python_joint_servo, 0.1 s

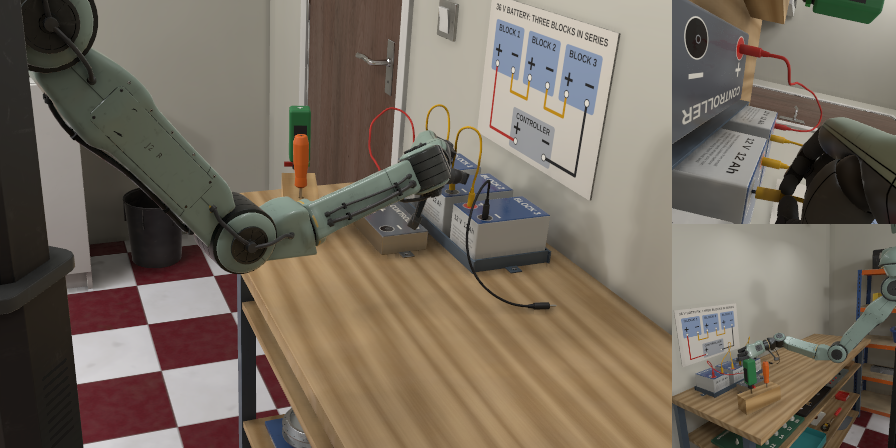R joints 40 32 72 61 -51 -128, 772 -392 981, 76 -51 -40, 61 78 17, 0, tips 19 47 128, 25 65 131, 8 54 76, -14 52 67. Torso joints 636. Base. Camera -733 -627 1530, 87 27 -40, 32 -95 4
arm.servo_j([0.702, 0.551, 1.261, 1.060, -0.885, -2.231])
arm.gripper.move(0.000)
arm.move_thumb(0.019, 0.047, 0.128)
arm.move_index(0.025, 0.065, 0.131)
arm.move_middle(0.008, 0.054, 0.076)
arm.move_ring(-0.014, 0.052, 0.067)
torso.move(0.636)
base.move(0.000, 0.000, 0.000)

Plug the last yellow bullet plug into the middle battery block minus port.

arm.servo_j([0.704, 0.548, 1.228, 1.080, -0.873, -2.268])
arm.gripper.move(0.001)
arm.move_thumb(0.026, 0.068, 0.115)
arm.move_index(0.030, 0.043, 0.116)
